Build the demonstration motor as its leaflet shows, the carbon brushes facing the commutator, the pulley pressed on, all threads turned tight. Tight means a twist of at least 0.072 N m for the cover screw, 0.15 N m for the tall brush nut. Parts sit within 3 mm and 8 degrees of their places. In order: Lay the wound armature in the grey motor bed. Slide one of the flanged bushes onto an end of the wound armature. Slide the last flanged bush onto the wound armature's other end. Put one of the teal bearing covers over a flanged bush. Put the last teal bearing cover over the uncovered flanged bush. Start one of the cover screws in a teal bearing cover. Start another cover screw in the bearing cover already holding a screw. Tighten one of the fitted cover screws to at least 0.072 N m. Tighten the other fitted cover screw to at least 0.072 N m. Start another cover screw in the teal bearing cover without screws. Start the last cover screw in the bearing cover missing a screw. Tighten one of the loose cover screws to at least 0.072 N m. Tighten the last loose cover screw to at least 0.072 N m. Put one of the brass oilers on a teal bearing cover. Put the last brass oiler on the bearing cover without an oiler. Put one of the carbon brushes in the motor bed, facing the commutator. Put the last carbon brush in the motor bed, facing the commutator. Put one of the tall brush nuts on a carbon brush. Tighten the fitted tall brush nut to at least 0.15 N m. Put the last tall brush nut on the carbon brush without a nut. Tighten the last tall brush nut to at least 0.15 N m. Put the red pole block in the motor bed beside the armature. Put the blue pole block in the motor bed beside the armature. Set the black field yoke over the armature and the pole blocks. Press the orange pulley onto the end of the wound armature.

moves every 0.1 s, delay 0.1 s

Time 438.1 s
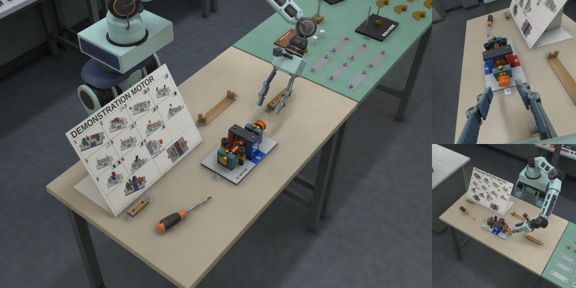C545 R544795596458574447422500563058e504702669

R504463505500500500500
R503471504
R502482503
R502492501
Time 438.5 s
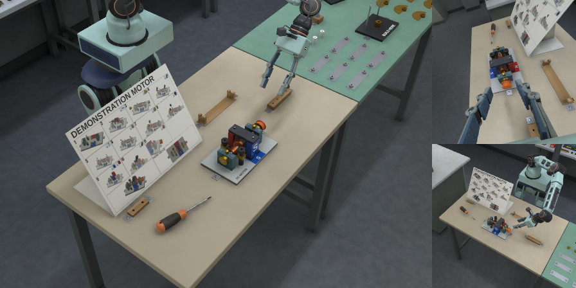C545 R546779599458574447422500562058e501694670

hold
hold
hold
hold
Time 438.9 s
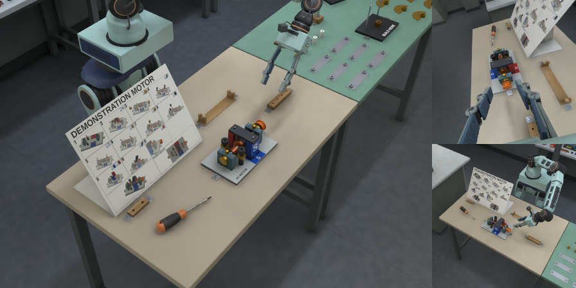C545 R546777599458574447422500562058e501693669

hold
hold
hold
hold
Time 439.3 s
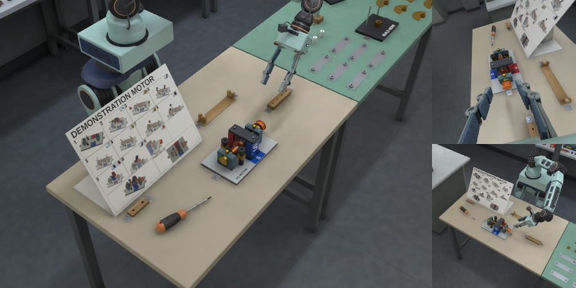C545 R546777599458574447422500562058e501694669

hold
hold
hold
hold
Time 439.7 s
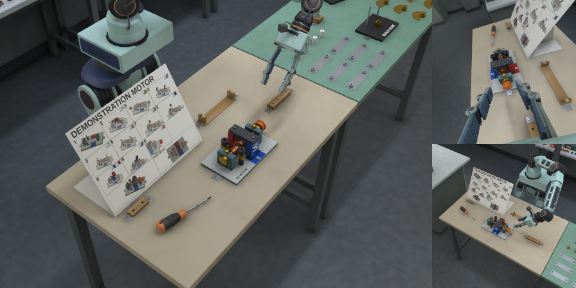C545 R546777599458574447422500562058e501694669

done
